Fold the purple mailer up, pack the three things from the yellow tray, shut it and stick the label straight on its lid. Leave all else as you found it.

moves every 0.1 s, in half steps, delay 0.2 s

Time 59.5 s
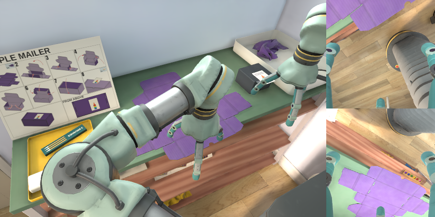C546 R592611365500600500410500456142t500418647i571541647m429541647e659570375 L525623330500600500590500543142t500582647i571459647m429459647e475573282

R501498497 L501498497
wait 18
B503503498
B510509494
B520519487
B531529481
B539537476
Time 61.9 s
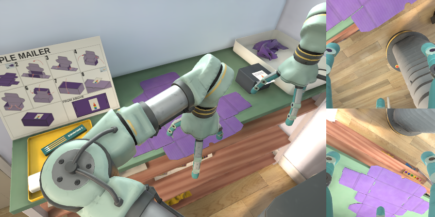C546 R592611365500600500410500457142t500418647i571541647m429541647e658570375 L524622332500600500591500542142t500582647i571459647m429459647e473573284

B545542473
B549544470
B550545469
B548543470
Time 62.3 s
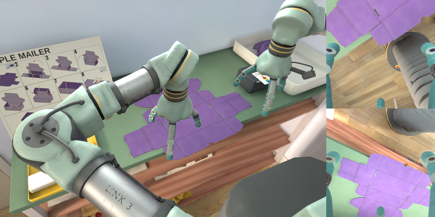C546 R576611377500600500406500465142t500418647i571541647m429541647e644570381 L506623349500600500594500535142t500582647i571459647m429459647e452573305

B542539474
B536532478
B527525483
B517516489
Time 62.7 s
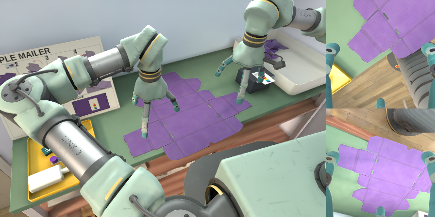C546 R564611387500600500404500471142t500418647i571541647m429541647e634570386 L492623364500600500596500529142t500582647i571459647m429459647e438573322

hold
hold
hold
hold
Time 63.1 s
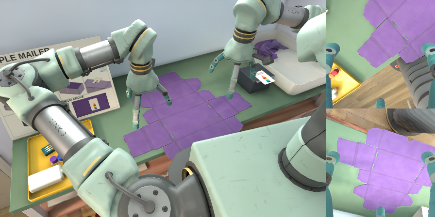C546 R560611391500600500404500474142t500418647i571541647m429541647e629570388 L488623370500600500597500526142t500582647i571459647m429459647e430572332

hold
hold
hold
hold
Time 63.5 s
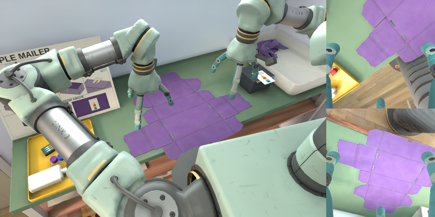C546 R561611390500600500404500474142t500418647i571541647m429541647e629570388 L489623369500600500597500526142t500582647i571459647m429459647e430573331

R504496495
hold
hold
hold
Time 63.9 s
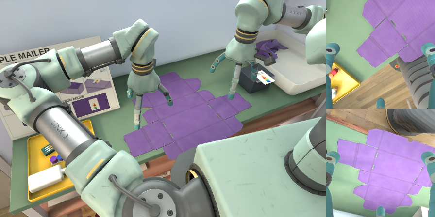C546 R561611390500600500404500474142t500418647i571541647m429541647e629570388 L489623369500600500597500526142t500582647i571459647m429459647e430573331

R496504493503498501500t500502500i499499500m501499500 L501502506500492500500t500498500i498501500m502501500
R490512487504494500500t500510500i492495500m508495500 L503506514500482500500t500490500i491505500m509505500
R487522480507490501500t500512500i490494500m510494500 L506514524500470500500t500488500i490506500m510506500
R483530477509488500500t500510500i491495500m509495500 L506518531500460500500t500490500i490506500m510506500
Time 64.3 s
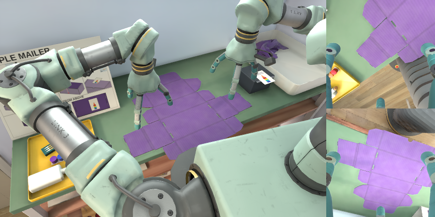C546 R561612390500600500404500473142t500420647i570540647m430540647e629570388 L489623370500600500596500528142t500580647i569460647m431460647e430573331

R480534477512486500500t500507499i497499499m503499499 L507522537500456500500t500493500i497502500m503502500
R479534475512486500500t500506500i497498500m503498500 L508522539500452500500t500494500i496502500m504502500
R480534477512484500500t500505500i497498500m503498500 L508522539501452502500t500495500i496502500m504502500
R481536474511484499500t500506500i496498500m504498500 L507522537501452502500t500494500
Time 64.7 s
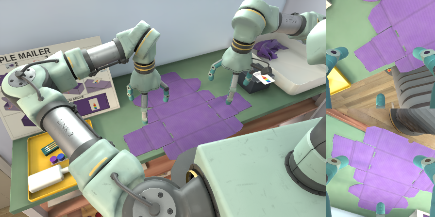C546 R558617387500600506406502467120t500433647i560534647m440534647e627572389 L490627375500600500588500548120t500567647i559466647m441466647e432575334

R479536475512484500500t500500499i496498500m504498500 L508522539503454501500t500500499i496502500m504502500
R481536474512486500500t500503500i496498500m504498500 L508522539502454499500t500497500i496502500m504502500
R481536474510486501500t500501500i496498500m504498500 L508522539502454499500t500499500i496502500m504502500
R482538476510486501500t500505500i496498500m504498500 L508520539500452500500t500494500i496502500m504502500
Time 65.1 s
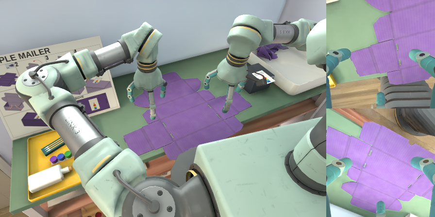C546 R554624383499599513409505458110t500438646i555532647m445532647e622576391 L491631383500600500569500573108t500562647i554469647m446469647e437580339

R483538473510486501500t500502500i496498500m504498500 L508522539500452500500t500498500i496502500m504502500
R484538475512486500500t500505500i496498500m504498500 L508522539500452500500t500494500i496502500m504502500
R483536473512484500500t500507500i496497500m504497500 L508522539503454501500t500499500i496503500m504503500
R483538473512484500500t500505500i496497500m504497500 L507522537501454502500t500495500i496503500m504503500
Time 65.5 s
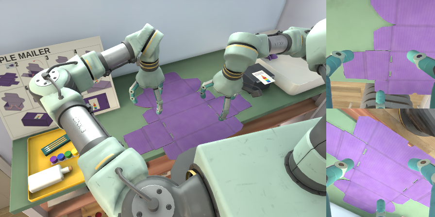C546 R551630379497598519413507451100t500442646i550529647m450529647e618580392 L492635390500600499546500589098t500557647i549471647m451471647e441584343

R483538473512484500500t500506500i496497500m504497500 L507520537501454502500t500492500i496503500m504503500
R484540472511486499500t500503500i496498500m504498500 L507522537500452500500i496502500m504502500
R485538474511486499500t500506500i496498500m504498500 L508522539502454499500t500499500i496502500m504502500e530532520
R486540471512486500500i496498500m504498500 L508522539502454499500t500499500i497502500e533530523
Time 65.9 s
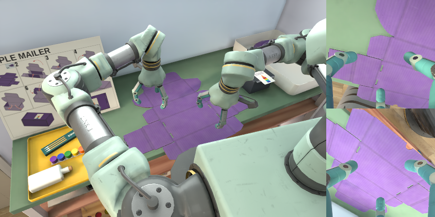C546 R548636376495597524417510445089t500449646i546526647m454526647e614582393 L493639396500600500524501597087t500550647i545474647m455474647e444586345

R486540471512484500500i496498500m504498500 L508522539502454499500t500491499i488507499m512507499e536532524
R486540471512484500500t500502500i497498500m503498500 L508522539500452500500t500496500i496502500m504502500
R487540473512486500500t500510499i487493498m513493498 L508522539501452502500t500501500i502499500m499499500
R487540473510486501500t500503500i496498500m504498500 L507522537501452502500m495497500
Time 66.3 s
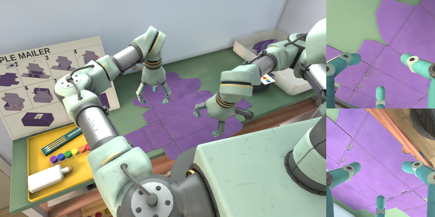C546 R545644371493595531423515438078t500454646i541524647m459524647e606586393 L494643404500600500494500600069t500544646i536479646m463479646e450592349

R491536475509488500500t500498500i501501500m499501500 L507522537501454502500
R493530479507490501500 L507522537500454500500
R497518486504494500500 L507518533502460499500
L506512527502468499500
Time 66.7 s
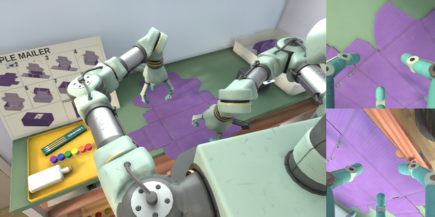C546 R544650368491593535427518434071t500457646i537522646m463522646e601589393 L495647409500600500470500595079t500547647i541476647m459476646e454594352

R500502496 L504506516503480501500
L501502506
hold
L501498497500500500500
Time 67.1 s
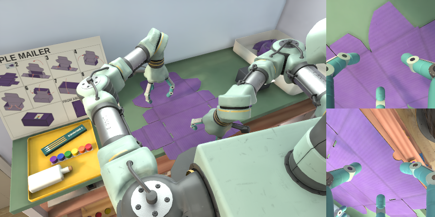C546 R543652367490593536429519432074t500455646i539523646m461523646e599590393 L496650414500600500453500588080t500547647i542476647m459476646e459597354

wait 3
L501496497
R501496497 L502494495
hold
hold
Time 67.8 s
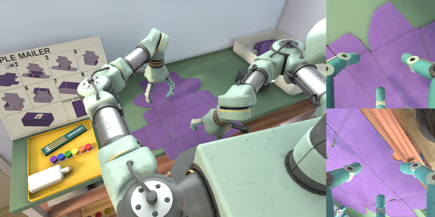C546 R543652367490593536429519432074t500455646i539523646m461523646e599591393 L496650414500600500453500588080t500547647i542476647m459476646e459597354

R501496497 L501496497
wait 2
L501530497
L499560498
L499568498
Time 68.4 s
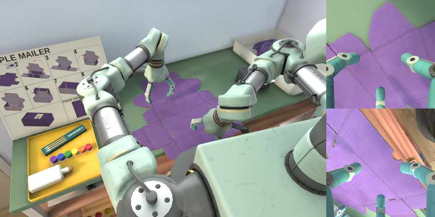C546 R543652367490593536429519432074t500455646i539523646m461523646e599590393 L496649414500600500453500588080t500547647i542476647m459476646e459597354

L499546498
L501524497
L501516497
hold
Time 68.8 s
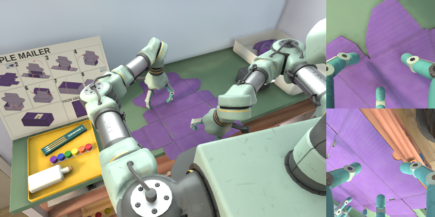C546 R543652367490593536429519432074t500455646i539523646m461523646e599590393 L496658414500600500453500588080t500548647i542476647m459476646e460602353

hold
hold
hold
L497502504500506500500
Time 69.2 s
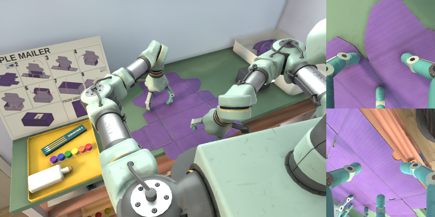C546 R543652367490593536429519432074t500455646i539523646m461523646e599590393 L496660414500600500453500588080t500548647i542476646m459476646e460603353

L494504510500510500500
L493504516500514500500
L492504518503516501500
L492504518503518501500m499502501
L492504518503518501500i499503501
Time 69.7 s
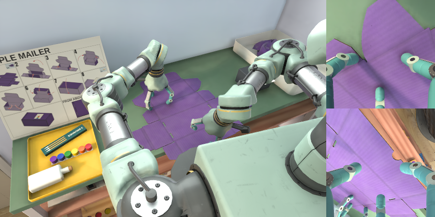C546 R543652366490593536429519432074t500455646i539523646m461523646e599590393 L495661416500600499458501591081t500547647i542474646m458474646e461602354

L491504517501516502500m500503501
L491504517501516502500i499503500m500504501
L491504517501516502500
L491504517501516502500
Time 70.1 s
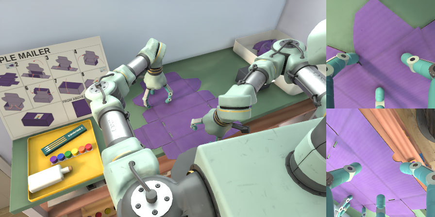C546 R543652367490593536429519432074t500455646i539523646m461523646e599590393 L494661419501600500467500594082t500548647i542474647m457474647e463601355

L491504517501516502500i498504499m502503500
L493504516502516503500m503503500
L494502510502512503500m504503500
Li498505499
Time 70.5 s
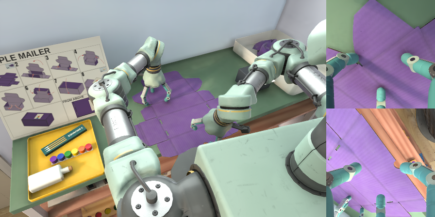C546 R543652367490593536429519432074t500455646i539523646m461523646e599590393 L493661422501600500475500597082t500548646i542474647m456476647e465600356

Li498505500m505501501
L499502498499502503500
Lm506499501
hold
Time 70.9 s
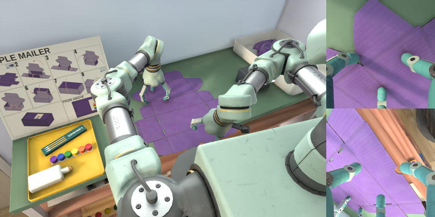C546 R543652367490593536429519432074t500455646i539523646m461523646e599590393 L493661423501600500479500598081t500548647i542476646m456478646e466600357

Li497504500m506498500
L497504499501504502500
L497504502501506502500m506498500
L496504505501510502500i496504499m505498500
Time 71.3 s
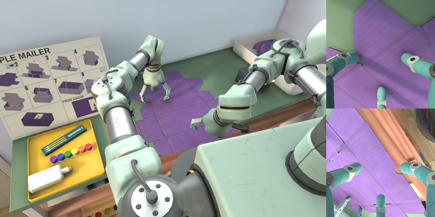C546 R543652367490593536429519432074t500455646i539523646m461523646e599590393 L493661423501600500479501598081t500548647i543476647m457478647e467600357

L496504505502512503500
L496504505501514502500m504498500
L496504505501514502500
L496504505501516502500i497506500m503497501
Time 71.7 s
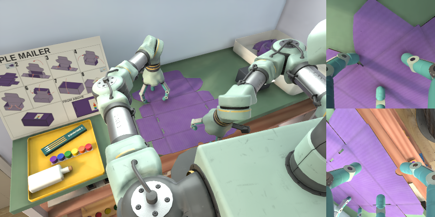C546 R543652366490593536429519432074t500455646i539523646m461523646e599590393 L493661424501600500483500599079t500548646i542475647m460477646e467599357

L496504505501516502500m502498501
L496504505m501497501
L497504502499508503500i498507500m500497501
hold
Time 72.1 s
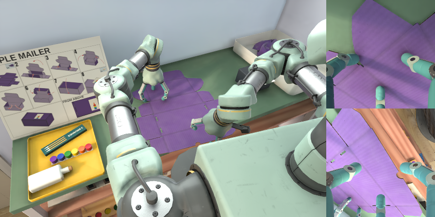C546 R543652367490593536429519432074t500455646i539523646m461523646e599590393 L492661425501600500491500600078t500548646i541474647m461477646e468599358

Li498508499m499497501
Li499508499m499496501
hold
Lm498496501
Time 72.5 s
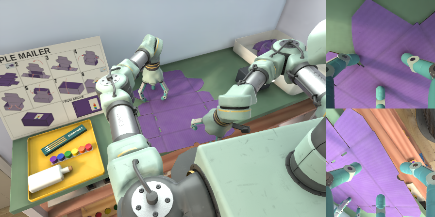C546 R543652367490593536429519432074t500455646i539523646m461523646e599590393 L492661425501600500493500600078t500548646i541475647m461477646e469598358

R500500500 Li499509499m498495501
R501508502 L500500496501496502500m497495501
R503522505500498500500 L501496493501488502500
R505538509500496500500 L503490489501476502500i499508499m497495501
R504550516 L507484487501470502500m496496500
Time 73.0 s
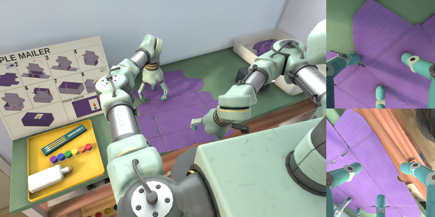C546 R543653367490593536429519432074t500455646i539523646m461523646e600591393 L492661425501600500491500600078t500548647i541478646m460476647e469598358

R499546528500496500500 L508482486501470502500i499501500
R495536540 L507482487501474502500i501495501m500502500
R491518542e525502500 L504496491i501493501m501503500
R492506539e518494499 L502508495
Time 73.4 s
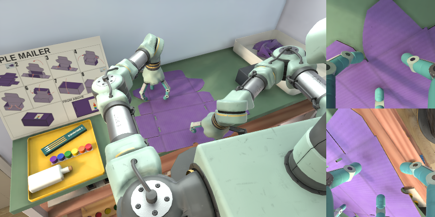C546 R543660370489593536430519431074t500455646i539523646m461523646e603596392 L493659424500600500476500597079t500548647i540483646m457472647e467598357

R493498524e510488501 L501520497500498500500
L501520497
L501514497
L500512496m500501500
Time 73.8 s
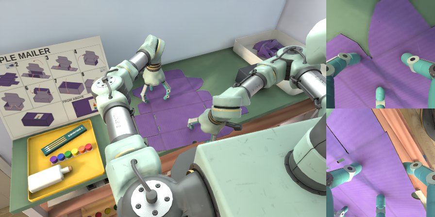C546 R542662377489593536431519430075t500455646i540523646m461523646e606596392 L493660423500600500471500596080t500548647i541476647m458475647e467600357

hold
Ri499499500 Lm501501500
hold
Li500499501
